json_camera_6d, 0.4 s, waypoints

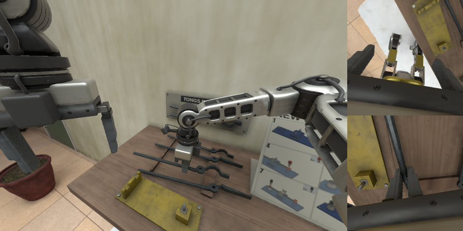R 43 189 422, 0 91 42, 32 -40 86, 11. L -172 66 203, 0 91 42, 94 -15 32, 110. Base. Camera 1254, 0 -91 -42
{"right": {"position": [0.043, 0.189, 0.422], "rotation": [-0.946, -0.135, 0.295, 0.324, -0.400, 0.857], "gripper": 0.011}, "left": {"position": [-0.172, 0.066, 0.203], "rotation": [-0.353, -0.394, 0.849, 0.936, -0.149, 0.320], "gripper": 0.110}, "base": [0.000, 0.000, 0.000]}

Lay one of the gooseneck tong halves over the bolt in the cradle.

{"right": {"position": [-0.004, 0.219, 0.355], "rotation": [-0.931, -0.151, 0.331, 0.364, -0.386, 0.848], "gripper": 0.000}, "left": {"position": [-0.172, 0.066, 0.203], "rotation": [-0.352, -0.394, 0.849, 0.936, -0.149, 0.319], "gripper": 0.110}, "base": [0.000, 0.000, 0.000]}
